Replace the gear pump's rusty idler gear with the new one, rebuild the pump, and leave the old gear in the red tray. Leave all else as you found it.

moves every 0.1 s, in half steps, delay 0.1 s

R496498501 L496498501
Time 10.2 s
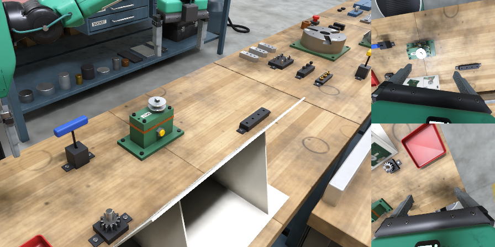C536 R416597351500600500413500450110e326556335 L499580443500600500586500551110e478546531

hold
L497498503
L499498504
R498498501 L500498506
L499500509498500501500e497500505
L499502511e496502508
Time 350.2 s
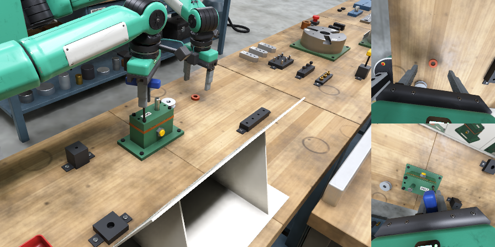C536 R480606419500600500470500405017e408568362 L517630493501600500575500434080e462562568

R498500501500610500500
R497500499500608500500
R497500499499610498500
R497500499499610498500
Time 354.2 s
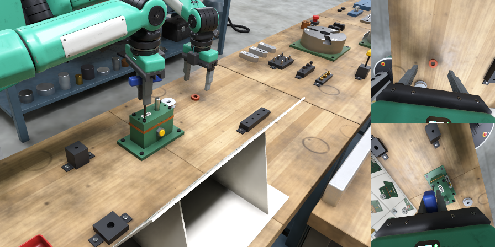C536 R480604419500600499440501580017e407563362 L517630493501600500575500434080e462562568

R496498499500390500500
R497498499500390500500
R497498499500392500500
R496498499500392500500
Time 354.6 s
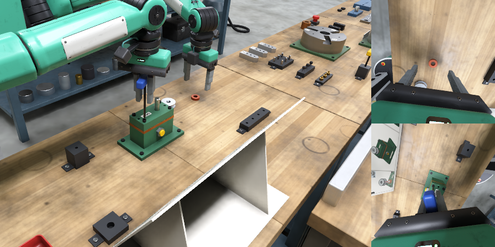C536 R480604419500600499401500512017e408565362 L517630493501600500575500434080e462562568

R496498499500390500500
R497498499500390500500
R497498499500390500500
R497498499500390500500
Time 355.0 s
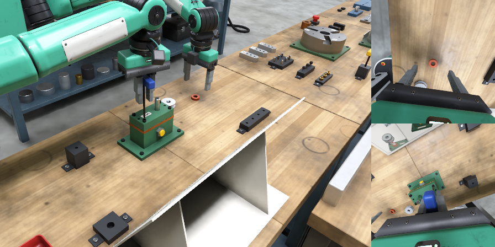C536 R480604419501600500423500437017e408566362 L517630493501600500575500434080e462562568

R496498499500390500500
R496498499500392500500
R496500499500408500500
R497502499500430500500
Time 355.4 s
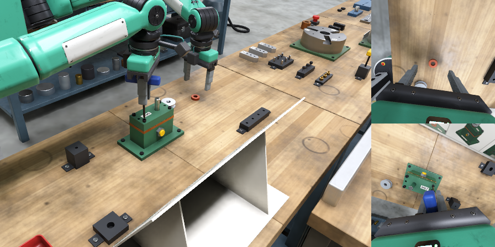C536 R480604419501600500492500400017e408568362 L517630493501600500575500434080e462562568

R497504499500460500500
R498506501500486500500
R498506501
R496506499
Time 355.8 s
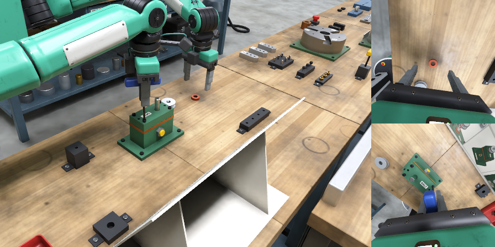C536 R480606419500600500526500403017e409569362 L517630493501600500575500434080e462562568

hold
hold
R497500499500526500500
R497500499500556500500
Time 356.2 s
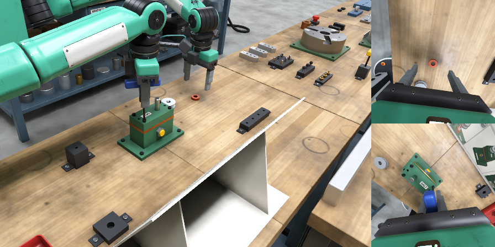C536 R480606420500600500526500403017e408569362 L517630493501600500575500434080e462562568

R497500499500582500500
R497500499500600500500
R497500499500608500500
R497500499500610500500
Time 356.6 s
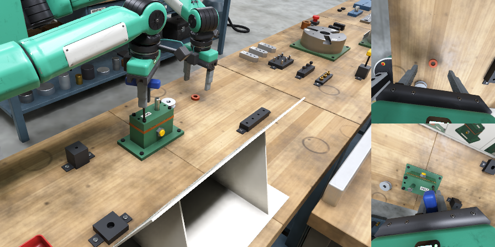C536 R480606419500600500470500404017e408568362 L517630493501600500575500434080e462562568

R498500501500610500500
R498500501500610500500
R498500501499610498500
R497500499499612498500
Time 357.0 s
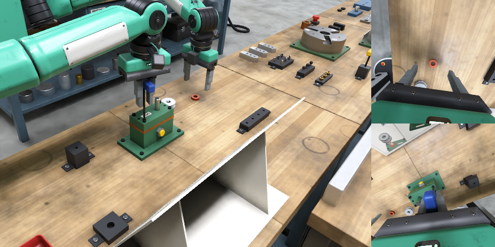C536 R480606419500600500411500455017e408567362 L517630493501600500575500434080e462562568

R497500499499608498500
R497500499502610499500
R497500499500610500500
R497500499499610498500
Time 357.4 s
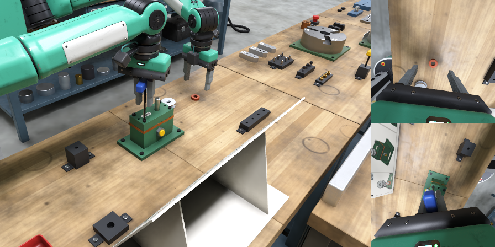C536 R480606419500600500406500534017e408566362 L517630493501600500575500434080e462562568

R498500501499610498500
R497500499499610498500
R497500499500610500500
R497500499500610500500
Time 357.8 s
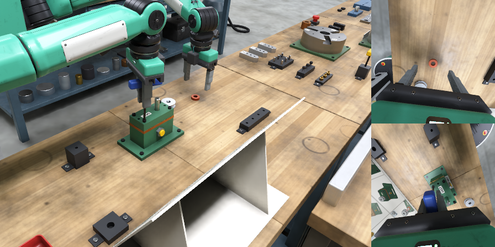C536 R480606419500600499460501592017e408564362 L517630493501600500575500434080e462562568

R497500499500610500500
R497500499499612498500
R497500499499610498500
R497500499500610500500
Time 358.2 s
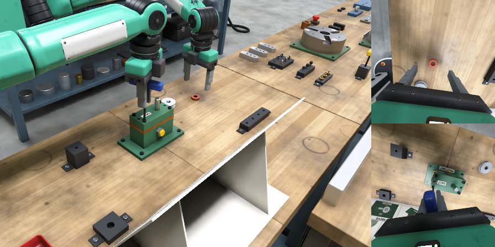C536 R480606420500600500539500592017e407562362 L517630493501600500575500434080e462562568

R497500499500610500500e503484510
R497500499498608501500
R497500499498608501500
R497500499500608500500
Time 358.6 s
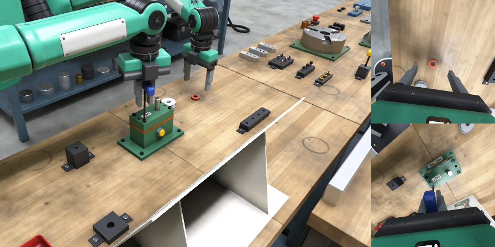C536 R480606420500600500593500536017e407559363 L517630493501600500575500434080e462562568

R497500499500592500500
R497500499500572500500
R497492499500540500500
R497486499499510498500
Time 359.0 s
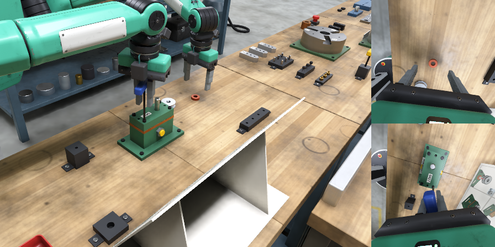C536 R480606420500600500595500469017e406557363 L517630493501600500575500434080e462562568

R497484499499474498500
R496488499500444500500
R496494499500418500500
R497498499500400500500
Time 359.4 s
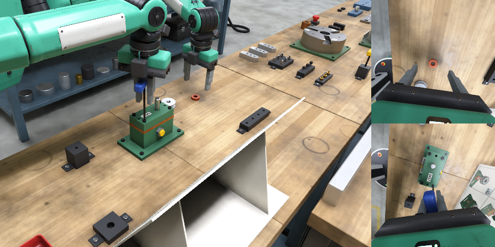C536 R480604419500600500598500483017e406556363 L517630493501600500575500434080e462562568

R497498499500394500500
R497498499500392500500
R497498499499392498500
R496498501499390498500
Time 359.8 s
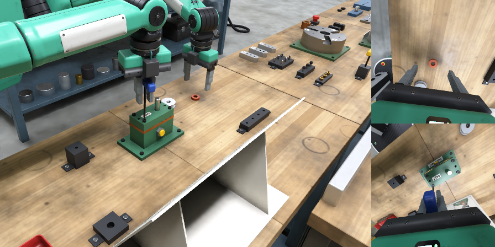C536 R480604419500600499583501556017e407559363 L517630493501600500575500434080e462562568

R496498501500390500500
R497498499500392500500
R497498499500392500500
R497498499500392500500
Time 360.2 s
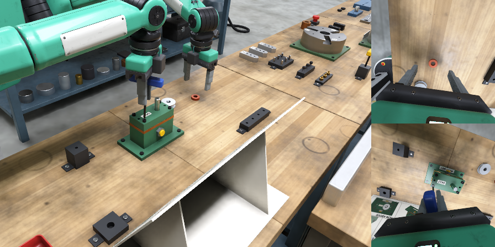C536 R480604420500600499517501599017e407561363 L517630493501600500575500434080e462562568

R497498499500390500500
R498498501502390499500
R496498501500390500500
R496498499500390500500
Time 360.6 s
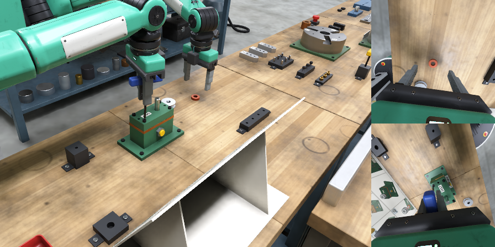C536 R480604420501600500440501580017e408564362 L517630493501600500575500434080e462562568

R496498499500392500500
R497498499500390500500
R497498499500390500500
R496498499500392500500
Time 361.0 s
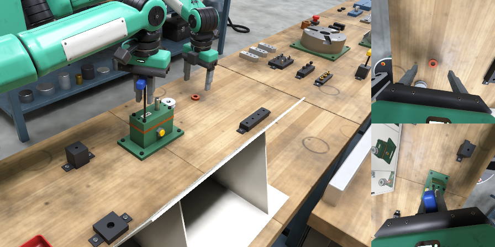C536 R480604420501600500401501512017e408565362 L517630493501600500575500434080e462562568

R496498499500392500500
R497498499500390500500
R497498499500390500500
R496498499500390500500
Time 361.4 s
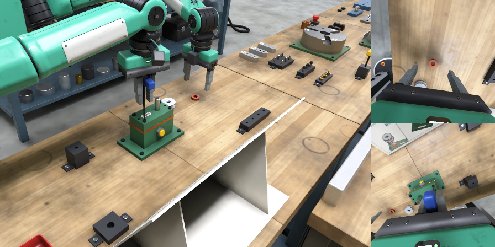C536 R480605419501600500423500436017e408567362 L517630493501600500575500434080e462562568

R496496499500390500500
R497498499500394500500
R497500499500410500500
R497504499500430500500
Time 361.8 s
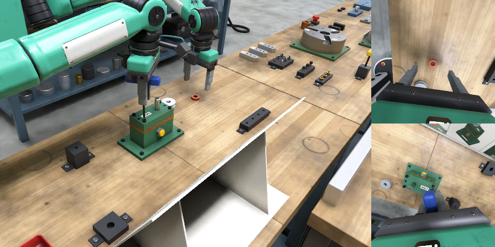C536 R480604419500600500493500400017e408568362 L517630493501600500575500434080e462562568

R496504499500458500500
R496506501
R498506501
R497506499
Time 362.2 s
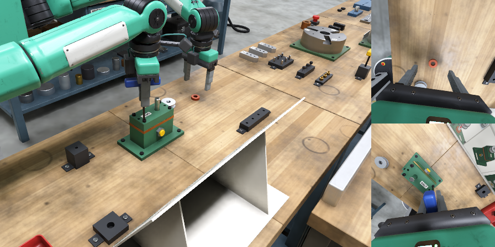C536 R480606419500600500526500403017e409569362 L517630493501600500575500434080e462562568

hold
hold
R497500499500526500500
R497500499500556500500
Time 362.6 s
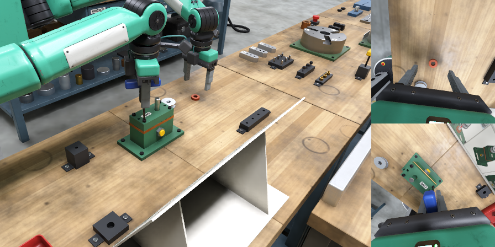C536 R480607420500600500526500403017e409570362 L517630493501600500575500434080e462562568

R497500499500584500500
R496500499500602500500
R496500499500608500500
R498500501500608500500
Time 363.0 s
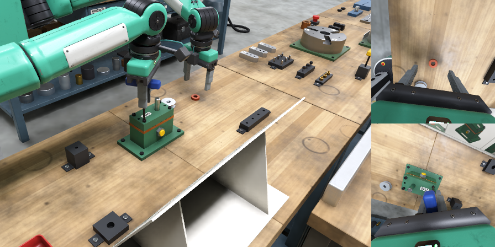C536 R480607419500600500470500405017e408569362 L517630493501600500575500434080e462562568

R498500501500608500500
R498500501500610500500
R497500499500610500500
R497500499500610500500
